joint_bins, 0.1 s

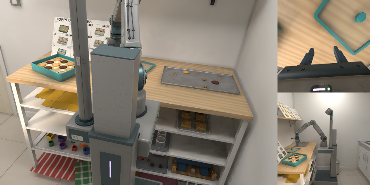R joints -19 30 8 101 -4 49 -3, 527 215 113, 0 1 -100, 53 -85 -1, 59. Torso joints 532. Base. Camera -745 -189 630, 85 16 -50, 22 -97 6

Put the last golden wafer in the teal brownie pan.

138 128 127 128 129 128 117 137 128 128 128 128
